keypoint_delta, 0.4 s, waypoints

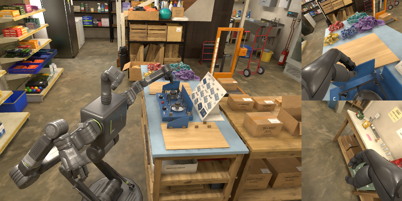R -276 718 617, 0 100 0, 72 0 -69, 26, tips 15 26 125, 24 67 125, 6 68 125, -10 40 66, -21 39 60. L 226 803 1782, 32 94 8, 11 5 -99, 0, tips 15 -39 125, 24 -53 126, 7 -53 126, -10 -41 59, -21 -41 54. Base. Camera 962, 2 49 87, 100 -3 0

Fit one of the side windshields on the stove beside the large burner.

R500500500503500497497500503t500500500i499499500m500500500r500500500l500500500 L504505500500501496499500505t501491498i499504499m500504498r500501501l500501501 B500500500
